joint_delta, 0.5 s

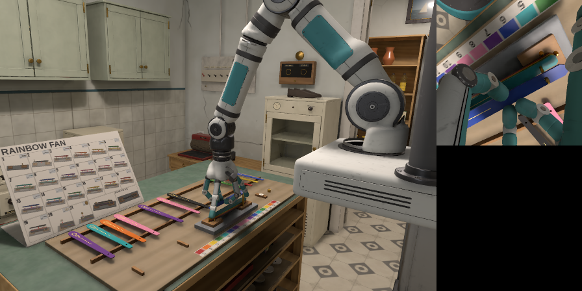R joints -4 36 123 -4 23 7, 475 23 78, -3 -3 -100, 100 1 -3, 15, tips 0 -15 132, 104 -34 137, 9 13 132, -9 13 133, -99 -32 140. Torso joints 820. Base. Camera -70 803 480, 58 -79 -21, -81 -59 2

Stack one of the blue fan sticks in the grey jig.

R499538489495473506496t500503498i500500500m499498499r500498499l501500500 B500500500
